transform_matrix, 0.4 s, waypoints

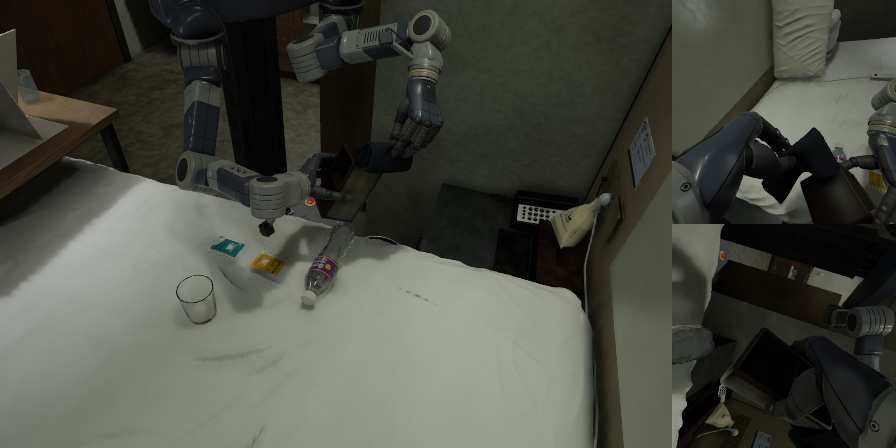R 520 -95 847, 28 86 -42, -95 32 2, 72, tips 15 5 125, 22 92 126, 4 92 126, -12 92 122, -27 99 105. L 610 -29 972, -11 -42 -90, -95 30 -3, 4, tips 18 -35 125, 21 -56 127, 4 -53 126, -13 -47 122, -27 -49 109. Base. Camera 1172 -577 1481, -60 43 -68, 57 82 1
right matrix: -0.150 -0.948 0.282 0.520 -0.388 0.319 0.865 -0.095 -0.909 0.020 -0.416 0.847; gripper: 0.072; thumb: 0.015 0.005 0.125; index: 0.022 0.092 0.126; middle: 0.004 0.092 0.126; ring: -0.012 0.092 0.122; little: -0.027 0.099 0.105
left matrix: -0.284 -0.953 -0.106 0.610 -0.855 0.302 -0.421 -0.029 0.433 -0.029 -0.901 0.972; gripper: 0.004; thumb: 0.018 -0.035 0.125; index: 0.021 -0.056 0.127; middle: 0.004 -0.053 0.126; ring: -0.013 -0.047 0.122; little: -0.027 -0.049 0.109
base: 0.000 0.000 0.000

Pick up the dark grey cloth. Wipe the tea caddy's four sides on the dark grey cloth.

right matrix: -0.149 -0.948 0.282 0.519 -0.388 0.319 0.865 -0.095 -0.909 0.019 -0.415 0.847; gripper: 0.057; thumb: 0.014 0.047 0.118; index: 0.021 0.076 0.127; middle: 0.004 0.079 0.125; ring: -0.012 0.085 0.122; little: -0.026 0.098 0.106
left matrix: -0.284 -0.953 -0.105 0.610 -0.855 0.301 -0.422 -0.029 0.434 -0.030 -0.901 0.974; gripper: 0.000; thumb: 0.021 -0.077 0.102; index: 0.019 -0.029 0.114; middle: 0.005 -0.042 0.120; ring: -0.013 -0.047 0.121; little: -0.028 -0.049 0.109
